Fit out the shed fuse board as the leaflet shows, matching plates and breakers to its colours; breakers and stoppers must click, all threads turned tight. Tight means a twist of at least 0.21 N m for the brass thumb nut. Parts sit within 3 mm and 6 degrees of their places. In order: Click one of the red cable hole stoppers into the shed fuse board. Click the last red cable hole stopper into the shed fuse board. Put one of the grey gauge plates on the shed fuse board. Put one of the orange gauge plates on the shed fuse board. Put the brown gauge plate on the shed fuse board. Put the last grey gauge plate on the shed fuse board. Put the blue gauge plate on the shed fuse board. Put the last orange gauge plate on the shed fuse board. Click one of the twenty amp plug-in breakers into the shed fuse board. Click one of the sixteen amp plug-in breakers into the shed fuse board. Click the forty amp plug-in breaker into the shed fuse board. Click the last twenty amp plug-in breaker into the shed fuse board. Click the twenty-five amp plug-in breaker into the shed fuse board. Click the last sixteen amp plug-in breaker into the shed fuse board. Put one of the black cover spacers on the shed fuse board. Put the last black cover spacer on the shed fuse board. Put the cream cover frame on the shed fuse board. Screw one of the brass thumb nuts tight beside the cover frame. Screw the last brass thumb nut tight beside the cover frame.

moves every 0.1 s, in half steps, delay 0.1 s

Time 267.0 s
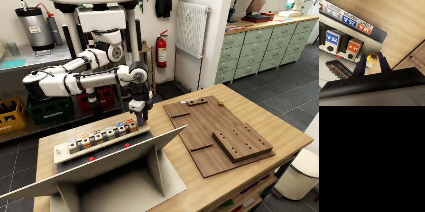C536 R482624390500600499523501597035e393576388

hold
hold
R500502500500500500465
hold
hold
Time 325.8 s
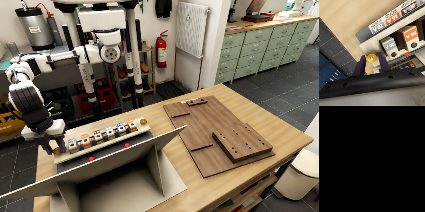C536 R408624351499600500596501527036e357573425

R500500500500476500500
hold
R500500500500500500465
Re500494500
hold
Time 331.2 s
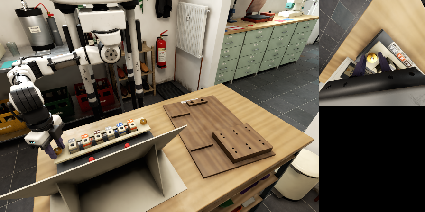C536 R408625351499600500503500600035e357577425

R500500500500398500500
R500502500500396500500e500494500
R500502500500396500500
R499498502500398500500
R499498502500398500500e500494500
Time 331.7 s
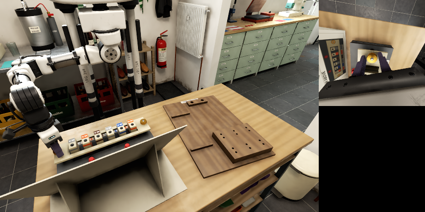C536 R408625351499600499420500560035e357576425

R500500500500398500500
R498500499499398502500
R498500499499396502500e500496500
R500500500502396501500
R500500500502398501500e501494498
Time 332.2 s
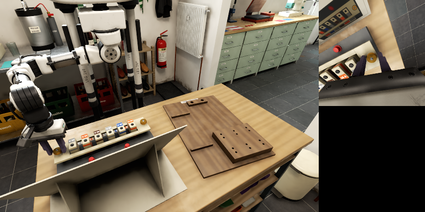C536 R408625351499600499405499468035e357575426

R500500500500404500500
R500500500500440500500
R500500500500478500500
hold
R500500500500500500465
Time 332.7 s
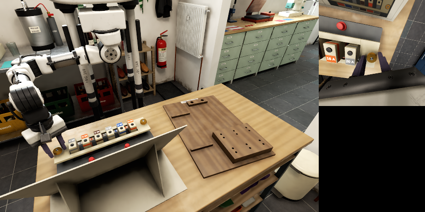C536 R408625351499600500437500423035e357575425

hold
hold
hold
hold
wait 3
R500500500500544500500e500496500
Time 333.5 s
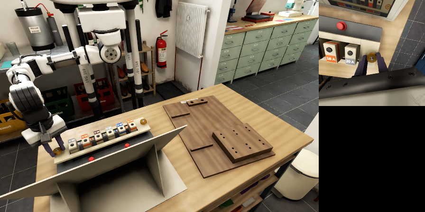C536 R408625351499600500437500423027e357575425

R500500500500586500500
R500500500500602500500e500498500
R500500500500602500500
R500500500500602500500
R500500500500602500500e500502500
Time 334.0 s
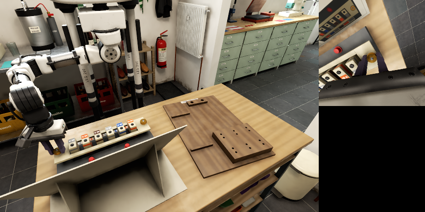C536 R408625351499600500400499491027e357575425

R500500500500604500500
R501500498500604500500e501498498
R501500498500602500500
R501500498500602500500
R501500498500602500500e500502500
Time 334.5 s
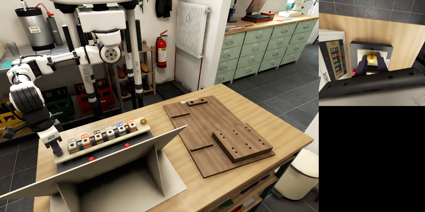C536 R408625351499600500435500576027e357576425

R501500498500602500500
R501500498500604500500
R501500498500604500500e500502500
R501500498500604500500
R501500498500600500500e500502500
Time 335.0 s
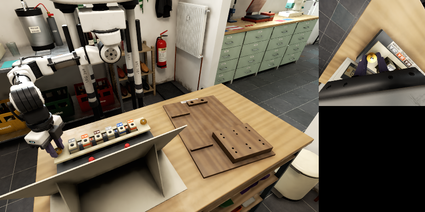C536 R408625351499600500524500597028e357577425

R501500498498564499500
hold
R498500499500506500500
hold
R498500499500504500510
R498500499500502500508
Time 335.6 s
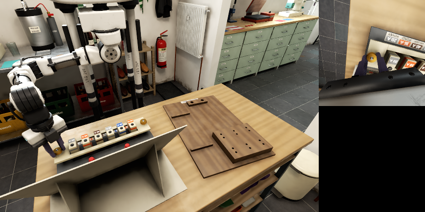C536 R408625351499600500557501582027e357578425

hold
hold
hold
hold
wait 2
R500482500
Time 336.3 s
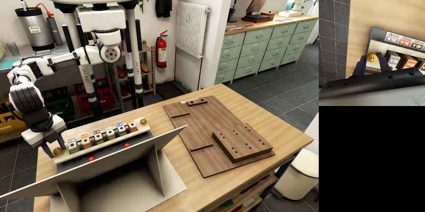C536 R408625351499600500558501581035e357578425

R499462502
R498444508e495456505
R494432513500500500525e495424511
R490424522e493404525
R486424527e493416533
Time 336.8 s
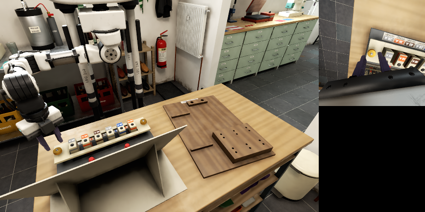C536 R407614352499600500558501581035e357568426

R487440523e494434534
R491460518e501442525
R495480509
hold
hold
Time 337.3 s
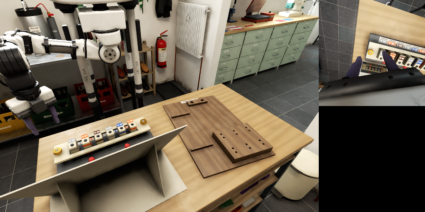C536 R405600358499600500558501581060e356551433

R500500500
hold
hold
hold
hold
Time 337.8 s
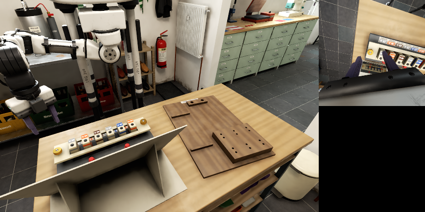C536 R405600358499600500558501581060e356551433

hold
hold
hold
hold
hold
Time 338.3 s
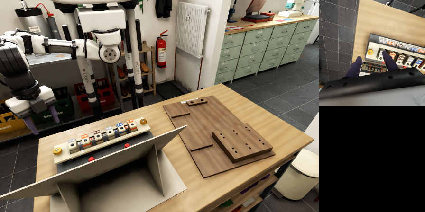C536 R405600358499600500558501581060e356551433

done
